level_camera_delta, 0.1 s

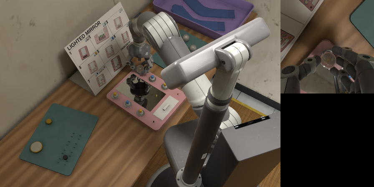R -8 1206 1035, 0 100 0, 100 0 2, 34, tips 0 -27 176, 30 19 176, 0 31 179, -30 19 176. Base. Camera 1270, 0 81 58, 100 0 0

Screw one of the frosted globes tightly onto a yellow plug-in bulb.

R501500500500556500485t500511497i500500500m500486497r500500500
